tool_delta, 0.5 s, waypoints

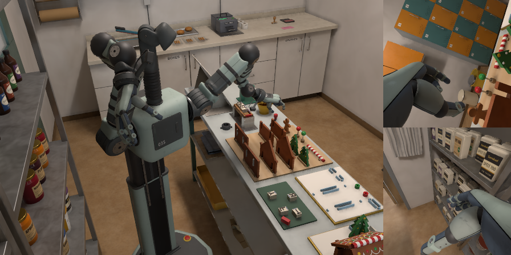R -134 424 692, 61 74 -28, -57 16 -81, 81, tips 13 -10 103, 18 89 104, 3 90 105, -11 90 102. L 394 854 1513, 41 88 22, -91 38 19, 28, tips 12 -12 104, 13 -67 105, 6 -36 62, -8 -34 55. Base. Camera 1048, -3 53 85, 100 6 0

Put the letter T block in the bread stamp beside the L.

R500500500500500500500 L677418457519519537500t500500500i500501500m500500500r500500500 B500500500
